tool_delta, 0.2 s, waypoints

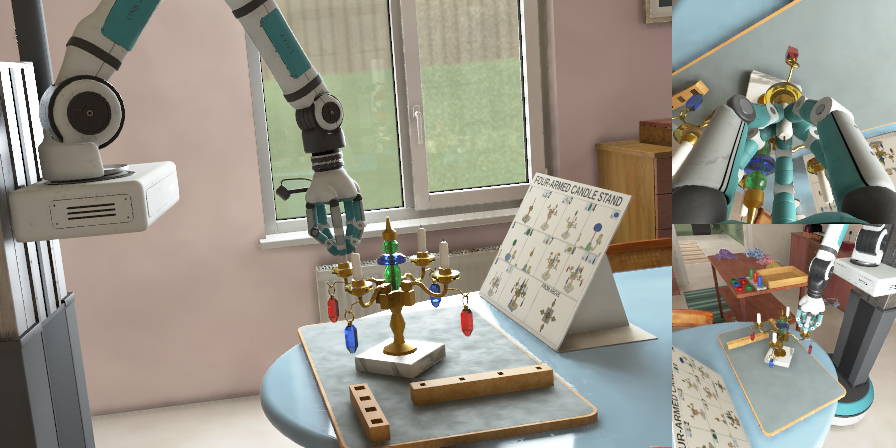R -17 314 1548, 8 100 -4, 94 -6 33, 9, tips 0 -13 145, 12 -4 145, 7 10 145, -7 9 145, -12 -4 145. Base. Camera 543, -2 17 99, 100 9 0

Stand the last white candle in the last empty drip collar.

R498499509501500500491t500506498i492503496m495493496r506493496l509503495 B500499500
